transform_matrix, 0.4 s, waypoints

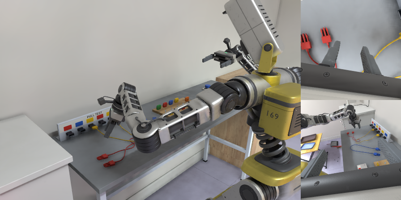R 415 -99 1118, -10 98 -18, 99 11 7, 110. L 400 523 885, 18 41 -89, 92 -40 0, 46. Base. Camera -502 851 1405, 80 -48 -37, -52 -85 0
right matrix: -0.085 0.991 -0.099 0.415 0.173 0.112 0.979 -0.099 0.981 0.066 -0.181 1.118; gripper: 0.110
left matrix: 0.356 0.917 0.180 0.400 0.820 -0.399 0.410 0.523 0.447 0.002 -0.894 0.885; gripper: 0.046
base: 0.000 0.000 0.000

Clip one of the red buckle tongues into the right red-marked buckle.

right matrix: -0.085 0.992 -0.099 0.415 0.173 0.112 0.978 -0.099 0.981 0.066 -0.181 1.118
left matrix: 0.090 0.995 0.047 0.351 0.893 -0.102 0.438 0.529 0.441 0.002 -0.898 0.870
